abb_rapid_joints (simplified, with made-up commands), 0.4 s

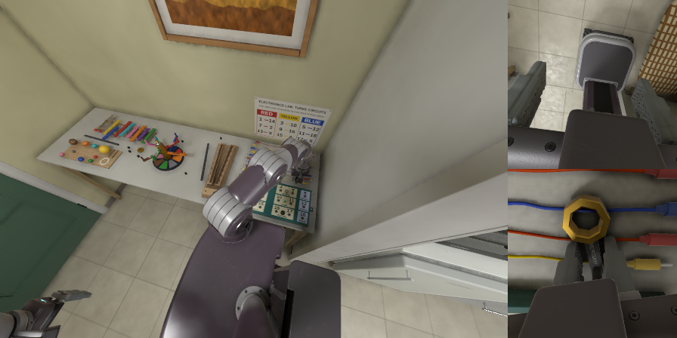R joints 118 79 25 43 1 34 -40, -162 -617 14, 1 0 -100, -98 -21 -1, 26. L joints -4 21 16 108 0 35 4, 422 159 313, 0 0 -100, 0 -100 0, 94. Torso joints 841. Base. Head -75 58. Camera -43 -70 923, 14 -51 -85, -97 -26 0
T_ROB_R: MoveAbsJ [117.6,78.8,24.5,42.9,0.6,33.8,-40.4], v10, fine, tool0;
T_ROB_R: g_MoveTo 25.9;
T_ROB_L: MoveAbsJ [-4.4,21.3,15.6,108.3,0.1,34.8,4.3], v10, fine, tool0;
T_ROB_L: g_MoveTo 94.0;
Set_torso [841.2];
Set_base [0.0,0.0,0.0];
Set_head [-74.9,57.9];

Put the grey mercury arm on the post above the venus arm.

T_ROB_R: MoveAbsJ [117.6,79.3,24.5,42.7,0.6,33.6,-40.3], v10, fine, tool0;
T_ROB_L: MoveAbsJ [-4.4,21.3,15.6,108.3,0.0,34.8,4.4], v10, fine, tool0;
Set_base [0.1,-0.1,0.0];
